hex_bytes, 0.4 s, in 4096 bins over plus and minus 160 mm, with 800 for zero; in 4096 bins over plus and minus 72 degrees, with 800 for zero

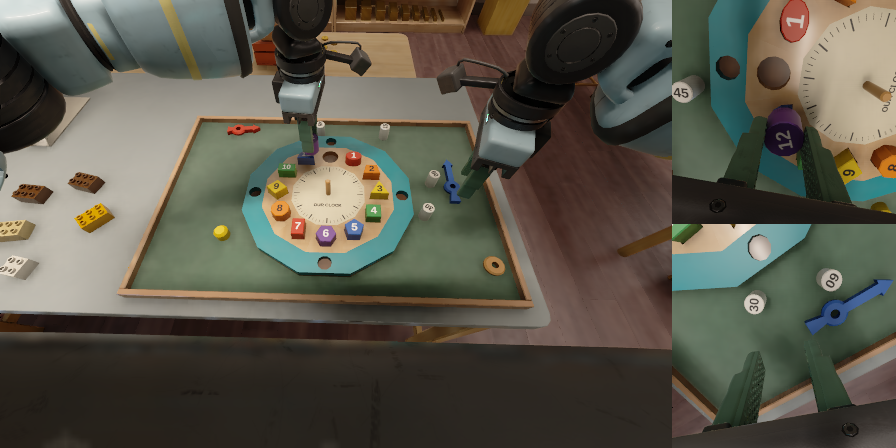R 208 314 262, 0 100 1, 37 -1 93, 35. L -49 334 377, 0 100 -1, -13 -1 -99, 30. Base. Head 1 60. Camera 422, 0 87 50, 100 0 0

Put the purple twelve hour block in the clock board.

99B7139D180980041AAE896B7138D37FE7F69D5C7F800800800800800
